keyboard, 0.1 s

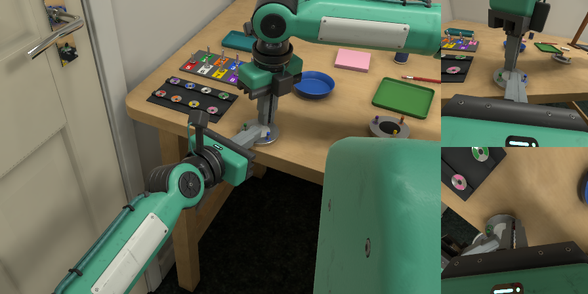R 87 516 649, 0 100 0, 85 0 52, 5. L 60 518 600, 64 14 76, 76 0 -64, 0. Camera 1339, 0 68 74, 100 0 0

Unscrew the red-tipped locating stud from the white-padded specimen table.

R> d1 f1 e12 z15
